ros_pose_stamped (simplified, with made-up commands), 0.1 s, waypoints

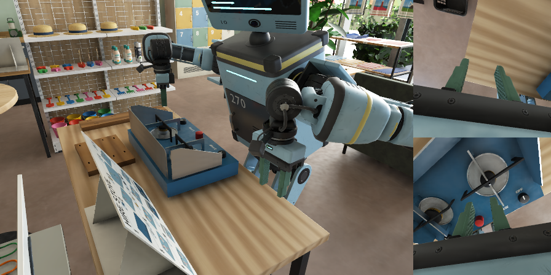R 332 -236 215, 0 1 -100, -39 -92 -1, 28. L 340 403 216, 0 1 -100, 6 -100 -1, 46. Base. Camera 745 779 614, -46 -76 -46, -86 52 0
right_pose: {position: {x: 0.3323, y: -0.2359, z: 0.2149}, orientation: {x: -0.980, y: 0.199, z: -0.001, w: 0.006}}
right_gripper: {position: 0.0280}
left_pose: {position: {x: 0.3404, y: 0.4030, z: 0.2157}, orientation: {x: -0.999, y: -0.032, z: 0.001, w: 0.005}}
left_gripper: {position: 0.0457}
base: {forward: 0.0000, left: 0.0000, turn_left: 0.000}

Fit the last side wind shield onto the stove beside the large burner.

right_pose: {position: {x: 0.3352, y: -0.2640, z: 0.2156}, orientation: {x: -0.982, y: 0.190, z: -0.003, w: 0.004}}
left_pose: {position: {x: 0.3403, y: 0.4031, z: 0.2157}, orientation: {x: -1.000, y: -0.025, z: 0.000, w: 0.007}}
base: {forward: 0.0003, left: 0.0006, turn_left: 0.000}
